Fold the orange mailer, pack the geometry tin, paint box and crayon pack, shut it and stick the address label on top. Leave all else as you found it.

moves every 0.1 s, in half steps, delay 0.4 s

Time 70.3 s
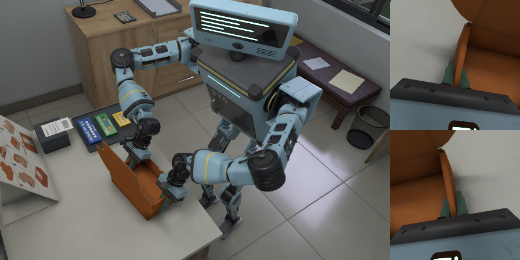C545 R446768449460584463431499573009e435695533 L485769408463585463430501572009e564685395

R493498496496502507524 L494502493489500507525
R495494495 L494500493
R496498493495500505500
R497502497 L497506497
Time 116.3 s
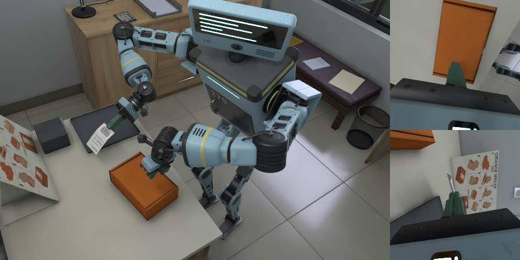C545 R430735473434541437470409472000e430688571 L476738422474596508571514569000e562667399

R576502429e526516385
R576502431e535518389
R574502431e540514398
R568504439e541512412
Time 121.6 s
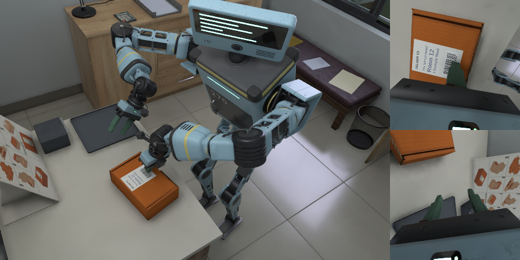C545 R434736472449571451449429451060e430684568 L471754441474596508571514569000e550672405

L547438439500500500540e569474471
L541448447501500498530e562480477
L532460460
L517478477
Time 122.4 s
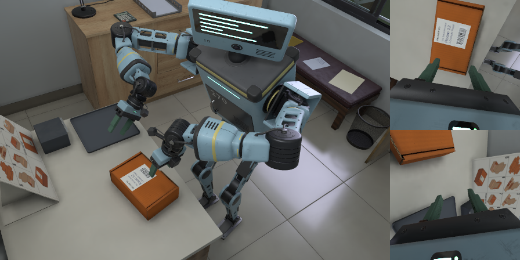C545 R434736472449571451449429451060e430684568 L485729423474596508571513570070e572661397

hold
hold
hold
hold
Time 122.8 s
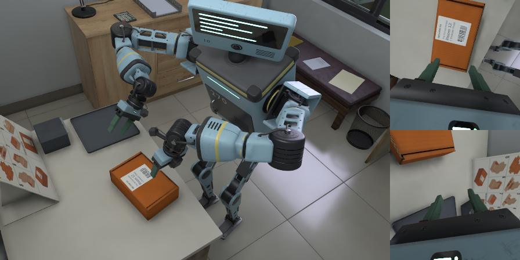C545 R434736472449571451449429451060e430684568 L485729423474596508571513569070e572661397

hold
hold
hold
hold
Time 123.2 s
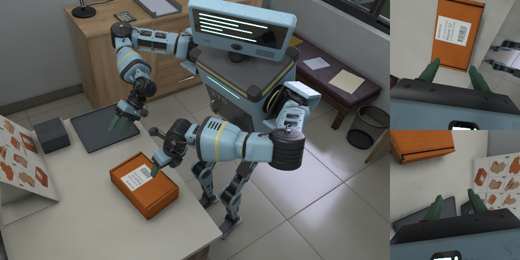C545 R434736472449571451449429451060e430684568 L485729423474596508571513570070e572661397

done
